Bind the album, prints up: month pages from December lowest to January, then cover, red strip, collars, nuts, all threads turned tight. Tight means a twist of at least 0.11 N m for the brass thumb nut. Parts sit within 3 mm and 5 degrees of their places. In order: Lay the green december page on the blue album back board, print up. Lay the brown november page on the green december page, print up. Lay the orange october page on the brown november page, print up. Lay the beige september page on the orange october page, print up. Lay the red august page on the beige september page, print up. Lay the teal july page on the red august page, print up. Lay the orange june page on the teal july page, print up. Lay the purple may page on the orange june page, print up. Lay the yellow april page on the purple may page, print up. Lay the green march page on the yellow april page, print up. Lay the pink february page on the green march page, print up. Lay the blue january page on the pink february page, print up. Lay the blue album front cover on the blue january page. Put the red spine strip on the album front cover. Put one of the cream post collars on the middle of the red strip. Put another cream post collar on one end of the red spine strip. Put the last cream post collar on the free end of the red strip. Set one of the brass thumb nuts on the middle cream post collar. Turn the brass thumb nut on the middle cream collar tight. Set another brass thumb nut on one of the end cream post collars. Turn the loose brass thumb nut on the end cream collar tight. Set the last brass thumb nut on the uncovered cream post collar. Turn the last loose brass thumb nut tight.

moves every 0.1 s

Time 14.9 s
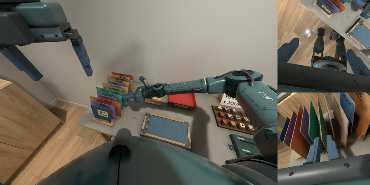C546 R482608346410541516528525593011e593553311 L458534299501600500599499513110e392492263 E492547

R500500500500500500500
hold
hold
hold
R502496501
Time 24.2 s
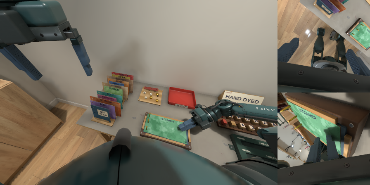C546 R557618298419555480558579482014e634541260 L458534299501600500599499513110e392492263 E492547

R504498494
R510492494
R515487494
R515487495
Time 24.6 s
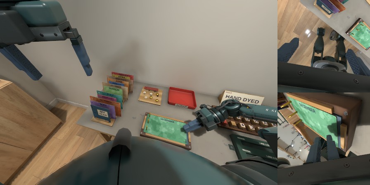C546 R561614296419556480559579482015e635540255 L458534299501600500599499513110e392492263 E492547

R511490497
R506494499
hold
hold
hold
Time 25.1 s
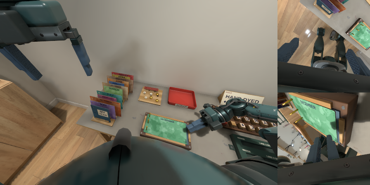C546 R564612295419556480559579482015e635539251 L458534299501600500599499513110e392492263 E492547

R496499505503499500500
R492497511506498500500
R485496519511496501500
R479495526515495502500
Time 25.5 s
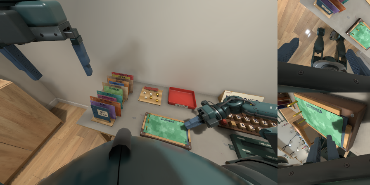C546 R560611300420557483559580491015e635539254 L458534299501600500599499513110e392492263 E492547

R475495533517495503500
R473496536518495503500
R471496537519494502500
R470496538519494502500
